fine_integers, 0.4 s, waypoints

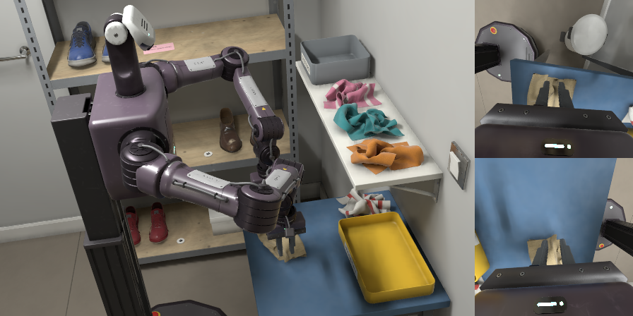R 416 -146 45, -1 -1 -100, -100 -8 1, 23. L 408 81 42, 0 0 -100, 100 7 0, 18. Base. Camera 240 -1318 1207, 4 82 -57, 99 -12 -9
41617,-14613,4519,23011,-21283,-4,2337,40847,8113,4164,21457,22902,37,1768,0,0,0

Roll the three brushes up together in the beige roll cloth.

39413,-11260,5753,23978,-20185,-19,2937,38152,8182,5430,21832,22549,39,2868,2,-6,3
